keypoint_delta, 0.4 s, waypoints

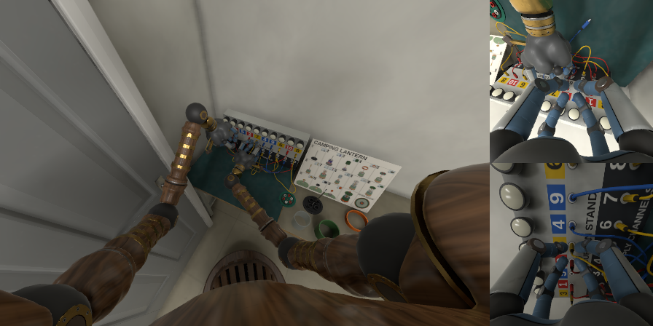R 54 743 664, 43 0 90, -63 71 31, 26, tips 0 -23 179, 23 0 178, 0 23 179, -23 0 179. L -73 650 604, 40 87 29, -82 48 -31, 20, tips 0 20 179, 19 0 179, 0 -20 179, -19 0 179. Base. Head -10 54. Camera 905, 0 81 58, 100 0 0

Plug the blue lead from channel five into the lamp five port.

R485484468502497498497503501t500498500i502500500m500502500r498500500 L500500500t500500500i501500500m500500500r500500500 E500500
